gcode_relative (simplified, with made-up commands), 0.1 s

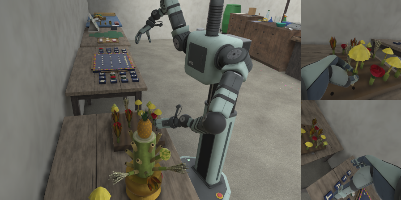R 182 -547 1158, 0 0 -100, 100 0 0, 81, tips 13 -10 103, 18 89 104, 3 90 105, -11 90 102. L 305 -61 808, -9 -81 -58, -99 13 -2, 2, tips 13 -29 104, 13 -49 105, 6 -37 57, -8 -34 51. Base. Camera 803 849 1513, -39 -79 -47, -90 43 3

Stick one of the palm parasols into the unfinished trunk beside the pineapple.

T2 G91 G1 X6.1 Y18.1 Z12.9 A-0.7 B-3.4 C-2.3 S0.0
